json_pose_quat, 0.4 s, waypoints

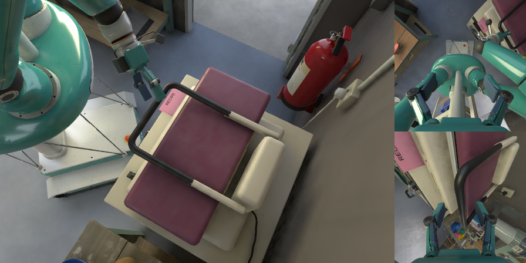R 388 -269 191, 22 -70 -67, 46 -54 71, 65. L 305 -4 547, 0 0 -100, 0 -100 0, 96. Camera 390 -637 827, 12 35 -93, 96 -28 2
{"right": {"position": [0.388, -0.269, 0.191], "rotation": [0.403, 0.876, 0.263, 0.005], "gripper": 0.065}, "left": {"position": [0.305, -0.004, 0.547], "rotation": [0.000, 1.000, -0.001, 0.001], "gripper": 0.096}}

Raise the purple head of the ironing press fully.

{"right": {"position": [0.394, -0.290, 0.175], "rotation": [0.430, 0.860, 0.276, 0.008]}, "left": {"position": [0.304, -0.004, 0.547]}}
